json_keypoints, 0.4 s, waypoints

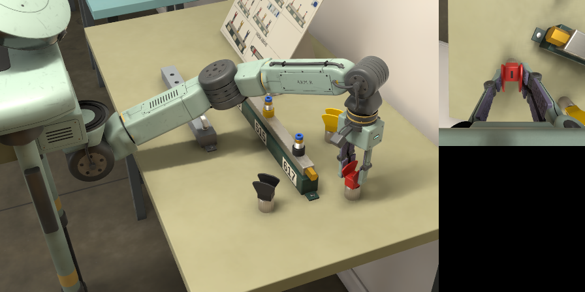R 770 -316 74, 0 0 -100, -32 95 0, 32. Base. Camera 170 -1153 921, 25 75 -61, 93 -35 -5
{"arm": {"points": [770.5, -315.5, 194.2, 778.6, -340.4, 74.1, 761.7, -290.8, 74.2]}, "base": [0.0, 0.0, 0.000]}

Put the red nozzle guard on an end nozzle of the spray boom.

{"arm": {"points": [760.4, -257.5, 242.4, 769.0, -279.2, 122.4, 751.5, -236.0, 122.4]}}
